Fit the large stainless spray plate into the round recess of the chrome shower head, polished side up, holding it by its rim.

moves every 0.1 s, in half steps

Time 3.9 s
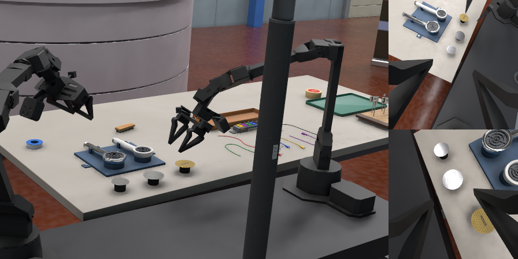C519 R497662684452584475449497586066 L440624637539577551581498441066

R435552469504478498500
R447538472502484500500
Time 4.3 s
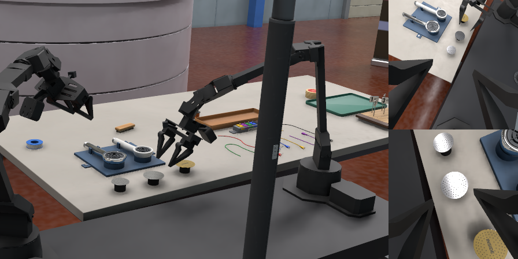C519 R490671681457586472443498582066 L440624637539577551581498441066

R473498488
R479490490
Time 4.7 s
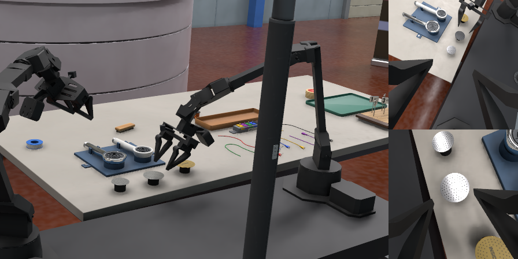C519 R489673680457586472442498582066 L440624637539577551581498441066

hold
R483482493
R477494492
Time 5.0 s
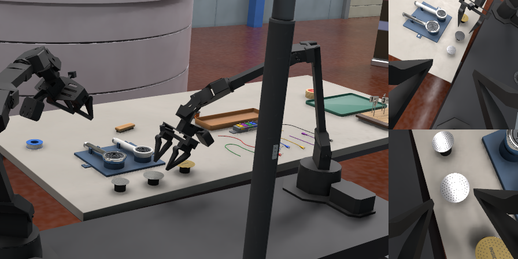C519 R489673680457586472442498582066 L440624637539577551581498441066

R469506489
R465514487502498506500
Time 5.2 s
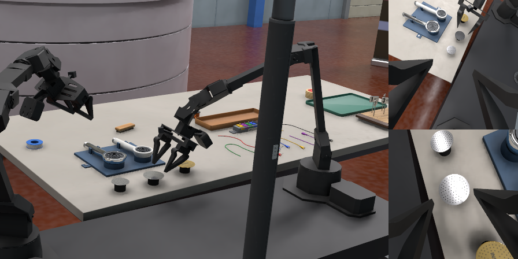C519 R488675680457586472442498582066 L440624637539577551581498441066

R465512485
R469506487
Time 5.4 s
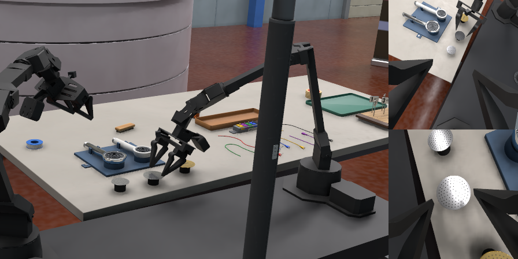C519 R486677679457586473442497581066 L440624637539577551581498441066

R473500488
R477494492
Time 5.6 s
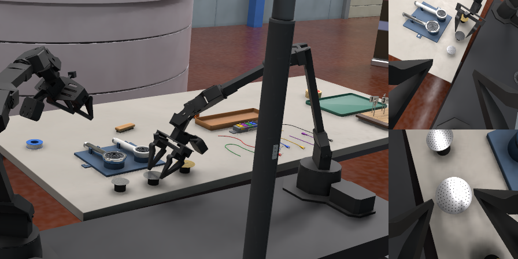C519 R485679678458586473442497581066 L440624637539577551581498441066

hold
R483486493
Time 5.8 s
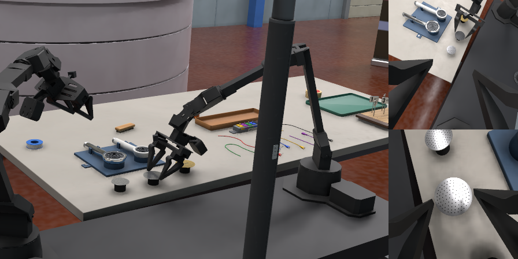C519 R485680678458586473442497581066 L440624637539577551581498441066

hold
hold
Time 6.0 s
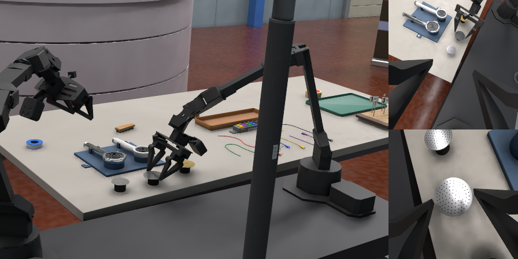C519 R485680678458586473442497581066 L440624637539577551581498441066

hold
R485480493499500506490
hold
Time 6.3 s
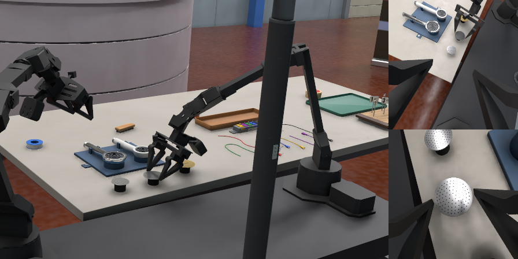C519 R485680678457586473442497582059 L440624637539577551581498441066

hold
R486480495501500506495
hold
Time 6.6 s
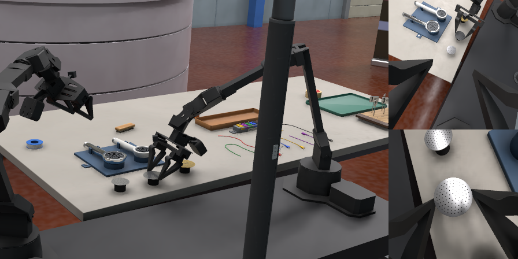C519 R485680678457586473442497582059 L440624637539577551581498441066

hold
hold
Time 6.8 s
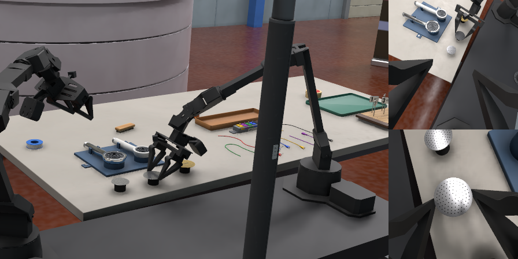C519 R485680678458586473442497582059 L440624637539577551581498441066

hold
R482452500501504506500
R478426506502510504500
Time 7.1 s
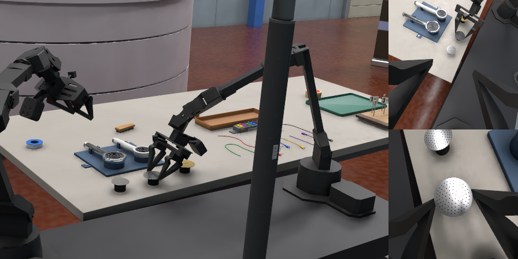C519 R484680678458587473443497582059 L440624637539577551581498441066

R464410527504516498500
R448402553507522493500
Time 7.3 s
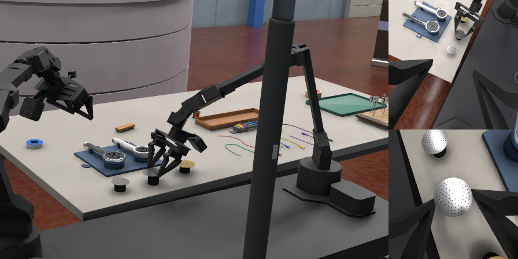C519 R484677679459588476446499584059 L440624637539577551581498441066

R432406578509526491500
R420422599511530489500
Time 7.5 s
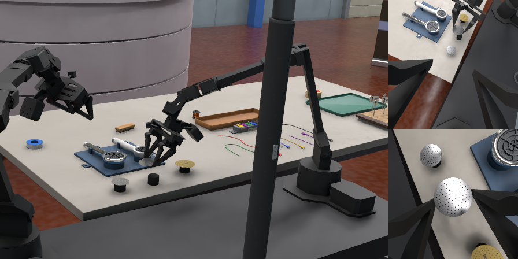C519 R479670683461590480452499587059 L440624637539577551581498441066

R413446606513530487500
R408460600511528487500
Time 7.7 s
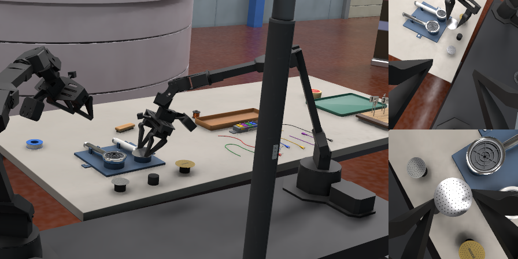C519 R474667691464592486459498591059 L440624637539577551581498441066

R413472582509524489500
R423482563507518493500
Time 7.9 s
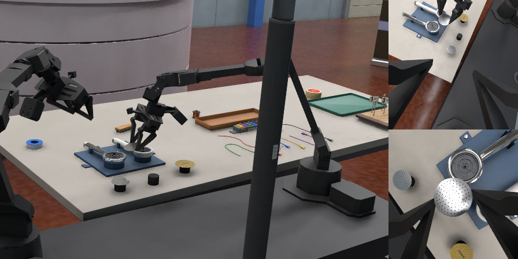C519 R467666698468594491465498594059 L440624637539577551581498441066

R439488541506512498500
R452490522
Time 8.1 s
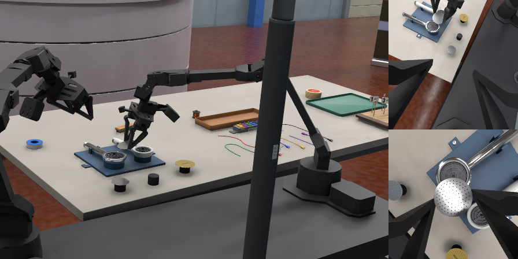C519 R462667702471595493469497595059 L440624637539577551581498441066

R465488511
R475486508
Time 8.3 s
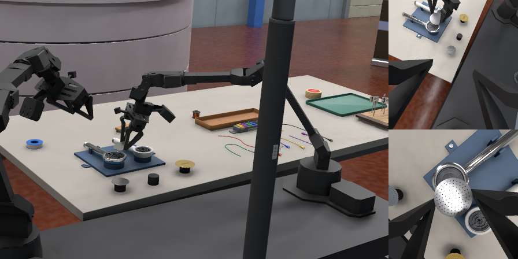C519 R460668703472596494470497595059 L440624637539577551581498441066

R480482506
hold
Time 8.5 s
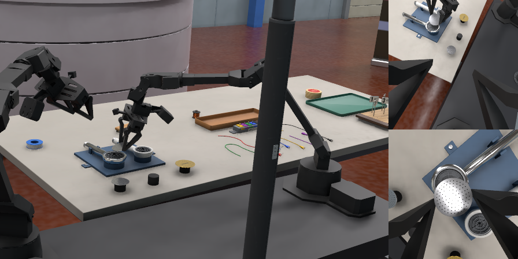C519 R459669703472596494470497595059 L440624637539577551581498441066

hold
hold
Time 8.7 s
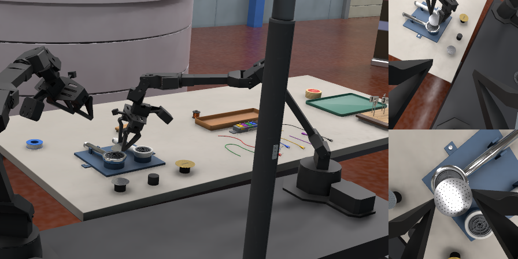C519 R459669703472596494470497595059 L440624637539577551581498441066

R481484494499498506500
R473492484497496508500
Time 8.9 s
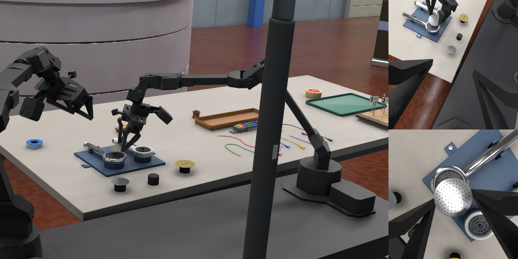C519 R458670703472596494470497595059 L440624637539577551581498441066

R468498479
R470498480497496508500
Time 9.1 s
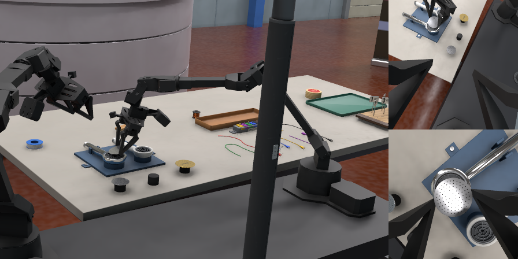C519 R456672702472596493469498595059 L440624637539577551581498441066

R473492484
R475486490501498506500
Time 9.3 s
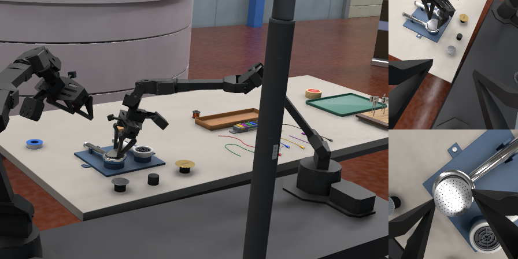C519 R455674701471596492468499595059 L440624637539577551581498441066

R475480494
R477480494
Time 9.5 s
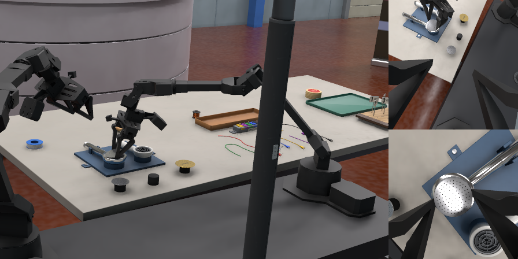C519 R454674701472596492468498595059 L440624637539577551581498441066

R483484493
R489490493
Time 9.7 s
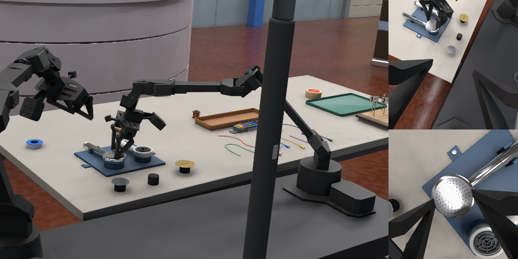C519 R454674701472596493468498595059 L440624637539577551581498441066

R491490493501500506500
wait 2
R491490493501500506510
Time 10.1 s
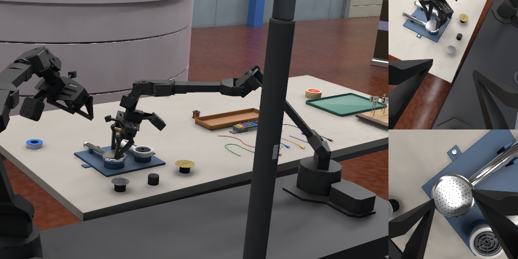C519 R454674701472596493468498595059 L440624637539577551581498441066

hold
hold
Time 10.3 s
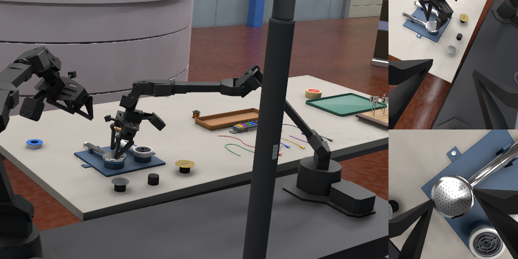C519 R453674701471595493468498595066 L440624637539577551581498441066

R493490491
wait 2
R496462496499500510500
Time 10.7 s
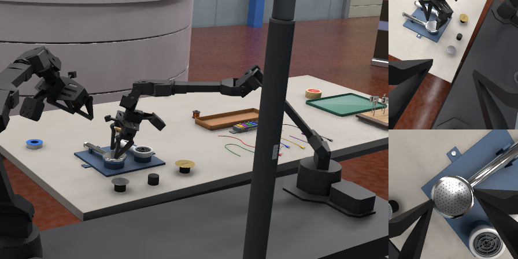C519 R453674701471595493468498595066 L440624637539577551581498441066

R498434502497502516500
R510402501494502525500
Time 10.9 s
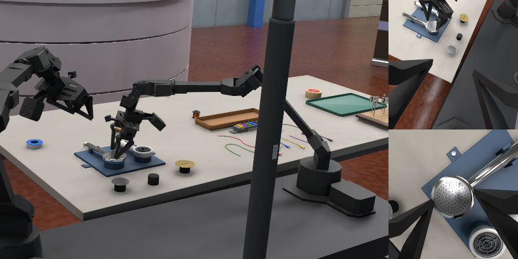C519 R453674701470595493469498595066 L440624637539577551581498441066

R522370502493500531500
R533348505491500537500
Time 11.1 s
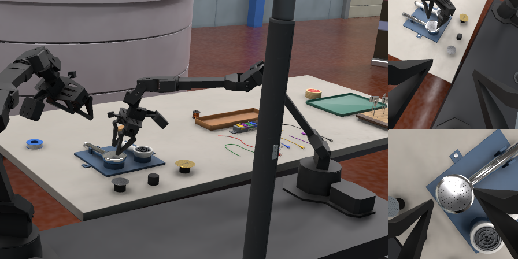C519 R455669700466594490469498595066 L440624637539577551581498441066

R539350507491500537500
R541368505493502533500
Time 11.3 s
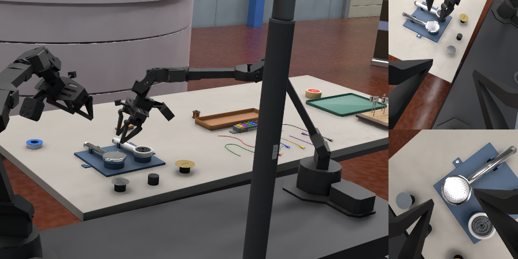C519 R458660700459590488468498595066 L440624637539577551581498441066

R540386503494502529500
R536408499
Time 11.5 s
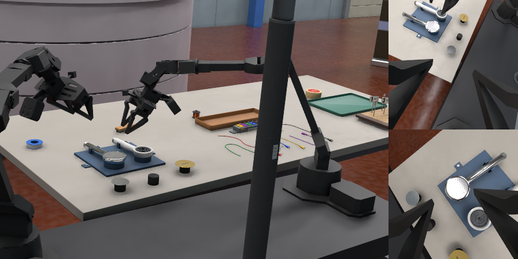C519 R461653700453587487469498595066 L440624637539577551581498441066

R528426500497500514500
R518444502
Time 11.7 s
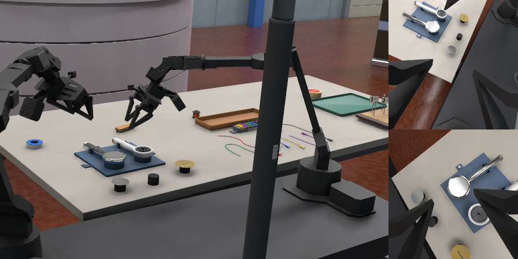C519 R464650700451586486469498595066 L440624637539577551581498441066

R510454503
hold
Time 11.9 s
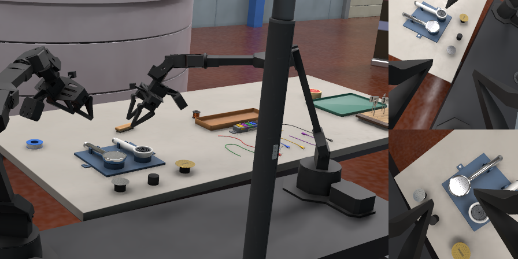C519 R464649700451586485469498595066 L440624637539577551581498441066

hold
hold
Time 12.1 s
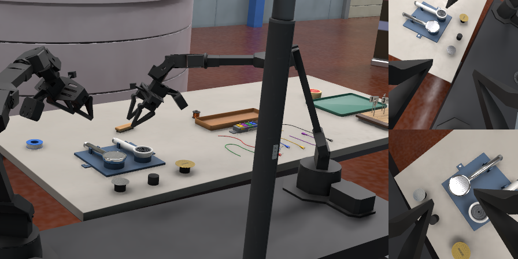C519 R465649700451586485469498595066 L440624637539577551581498441066

hold
hold
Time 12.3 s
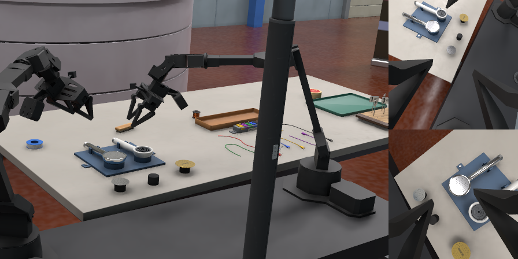C519 R465649700451586485469498595066 L440624637539577551581498441066

hold
hold
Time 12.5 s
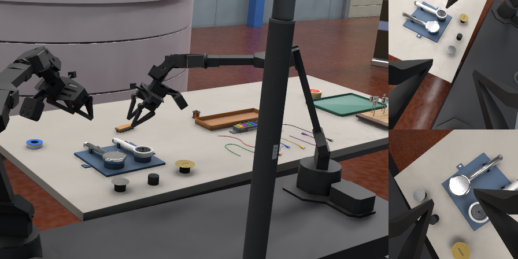C519 R465649700451586485469498595066 L440624637539577551581498441066

hold
hold
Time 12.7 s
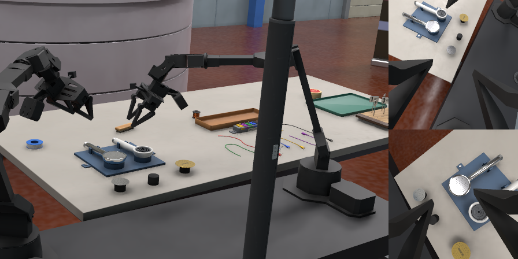C519 R465649700451586485469498595066 L440624637539577551581498441066

done
